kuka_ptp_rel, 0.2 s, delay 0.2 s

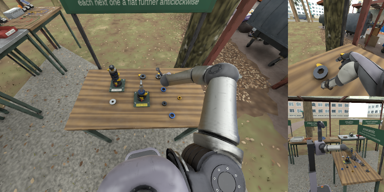R joints 109 36 29 88 33 46 2, 645 -272 66, 65 23 -72, 32 -95 -1, 50, tips 13 -3 105, 12 82 106, 5 36 62, -8 34 55. Torso joints 817. Base. Head -11 57. Camera 121 -16 627, 54 -10 -84, -19 -98 0

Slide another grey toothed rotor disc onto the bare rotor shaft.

PTP_REL {A1 -0.02, A2 -0.03, A3 0.00, A4 -0.05, A5 0.03, A6 -0.02, A7 -0.02}
GRIP(49.4)
